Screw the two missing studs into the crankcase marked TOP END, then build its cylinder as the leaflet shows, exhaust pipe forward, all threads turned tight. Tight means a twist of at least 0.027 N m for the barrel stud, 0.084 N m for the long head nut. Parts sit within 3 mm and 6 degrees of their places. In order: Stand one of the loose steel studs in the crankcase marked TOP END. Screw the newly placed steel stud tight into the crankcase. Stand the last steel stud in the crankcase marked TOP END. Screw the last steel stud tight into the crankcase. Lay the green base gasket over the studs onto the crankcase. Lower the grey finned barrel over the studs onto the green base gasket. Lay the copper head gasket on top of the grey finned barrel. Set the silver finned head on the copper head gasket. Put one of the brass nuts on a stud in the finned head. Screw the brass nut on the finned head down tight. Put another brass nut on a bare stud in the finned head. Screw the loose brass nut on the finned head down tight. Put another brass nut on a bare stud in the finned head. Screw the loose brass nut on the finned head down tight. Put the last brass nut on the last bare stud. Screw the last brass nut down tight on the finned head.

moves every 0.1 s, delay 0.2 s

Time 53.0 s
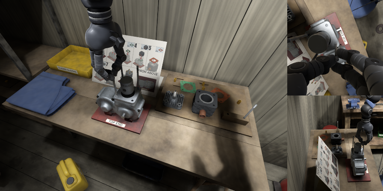C548 R471579350500600500420500440000t500492675i515511677m485502675e576463328

R502500498500550500500e507513509
R502500498499550500500
R501500497499550500500e504513508
R501500497500550500500t500511495i500489496m500494498
R501500496500550499500t500504498i500496499m500498499
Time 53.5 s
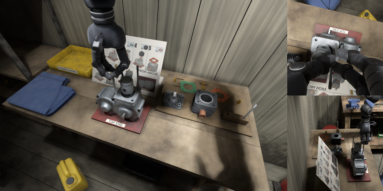C548 R472579349500600500404500527000t500492675i515511677m485502675e579470333

R500500496500549499500t500499500i500501500m500501500e502512508
R500500497500537499500t500498500i500502500m500502500e501507505
R500500498500518500500t500497500i500503500m500503500
R499500499500504500500t500496500i500504500m500504500
Rt500493501i500506500m500510502
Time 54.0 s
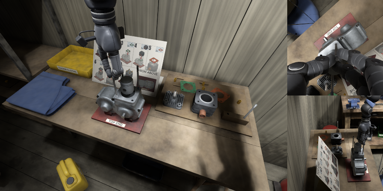C548 R473579348500600500456500590000t500490675i515513678m485504676e581475336

Rt500494501i500506500m500510502
Rt500495501i500502500m500509502
R499499499500499500500i500499500
R498499500500484500500
R498499501500465500500t500499500m500502500e498493496
